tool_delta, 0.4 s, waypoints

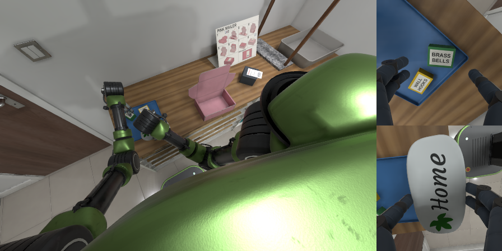R -183 641 279, 0 100 0, 40 0 -91, 78, tips 0 -49 145, 12 47 147, -12 47 147. L -407 681 439, 0 100 0, -85 0 52, 94, tips 0 56 145, 12 -55 147, -12 -55 146. Base. Camera 1593, 0 90 43, 100 0 0

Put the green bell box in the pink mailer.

R500500499500500500485t500514499i500488500m500488499 L500503559500500501485t500492500i500508500m500508500
